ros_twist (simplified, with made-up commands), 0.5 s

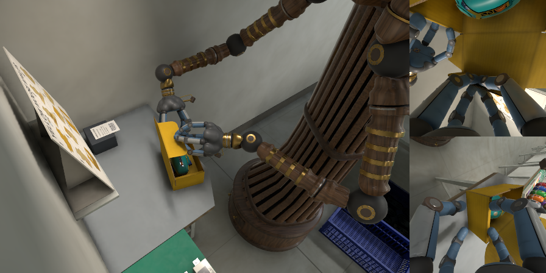R 656 -34 876, -13 67 -73, 59 64 48, 77, tips 0 -48 179, 47 0 179, -1 48 179, -47 0 179. L 653 105 1009, 93 -32 -19, 6 63 -77, 4, tips 0 12 178, 11 2 179, 0 -12 177, -12 -4 178. Base. Camera 700 798 1808, -14 -65 -75, -99 14 6

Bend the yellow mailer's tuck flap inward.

right_twist: {linear: {x: 0.000, y: 0.000, z: 0.000}, angular: {x: 0.00, y: 0.00, z: 0.00}}
right_gripper: {position: 0.061}
right_thumb: {thumb_x: 0.000, thumb_y: 0.000, thumb_z: 0.000}
right_index: {index_x: 0.003, index_y: 0.000, index_z: 0.002}
right_middle: {middle_x: 0.004, middle_y: -0.002, middle_z: -0.001}
right_ring: {ring_x: 0.000, ring_y: 0.000, ring_z: 0.000}
left_twist: {linear: {x: 0.000, y: 0.000, z: -0.003}, angular: {x: 0.00, y: -0.01, z: 0.00}}
left_gripper: {position: 0.000}
left_thumb: {thumb_x: 0.000, thumb_y: 0.014, thumb_z: 0.008}
left_index: {index_x: 0.017, index_y: 0.002, index_z: 0.012}
left_middle: {middle_x: 0.001, middle_y: -0.019, middle_z: 0.012}
left_ring: {ring_x: -0.018, ring_y: -0.012, ring_z: 0.011}
cmd_vel: {linear: {x: 0.000, y: 0.000}, angular: {z: 0.000}}
